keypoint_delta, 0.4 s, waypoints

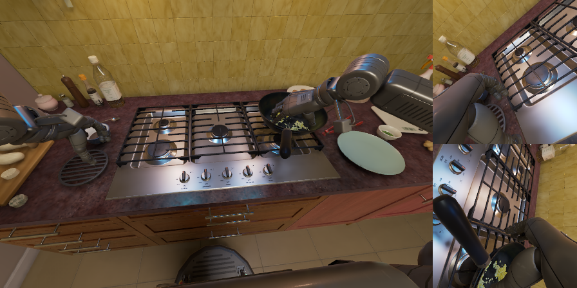R 262 343 410, 32 88 36, -91 18 36, 96, tips 15 -12 123, 21 106 124, 4 106 126, -12 107 122, -28 103 103. L -331 333 280, 0 100 0, 10 0 -99, 68, tips 15 -5 125, 24 -88 125, 7 -89 126, -10 -41 66, -22 -39 59. Base. Head -6 48. Camera 556, 0 75 67, 100 0 0

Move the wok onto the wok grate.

R505517503469507513529495488t500523501i500481501m500480500r500481500l500481506 L500500500500500496500500505t500500500i500500500m500499500r500499500l500500499 B500500500
